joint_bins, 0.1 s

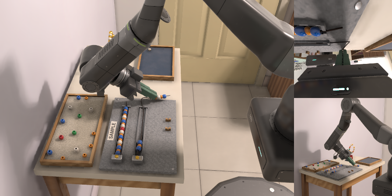R joints 4 65 72 -12 91 -10, 478 -140 27, -74 -16 -65, 21 -98 1, 1. Torso joints 484. Base. Camera 443 575 637, 6 -75 -66, -100 -7 0

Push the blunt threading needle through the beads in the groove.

128 127 130 131 124 130 0 128 128 128 128
